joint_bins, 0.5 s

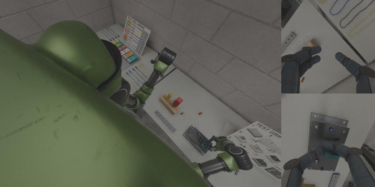R joints 21 -9 116 23 -80 145, 427 -312 110, -9 2 -100, -96 -28 8, 10, tips 0 -16 145, 12 -2 142, -12 24 147. L joints 4 11 129 -23 -105 -157, 492 292 301, 0 0 -100, 77 64 0, 29, tips 0 24 145, 12 -22 146, -12 -23 147. Torso joints 724. Base. Camera 74 46 888, 29 33 -90, 75 -66 0

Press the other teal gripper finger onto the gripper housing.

128 128 128 128 128 128 68 128 121 128 128 147 131 128 131 128 128 128 128 128 128 128 59 128 128 128 128 128 128 128 128 128 128 128 128 128
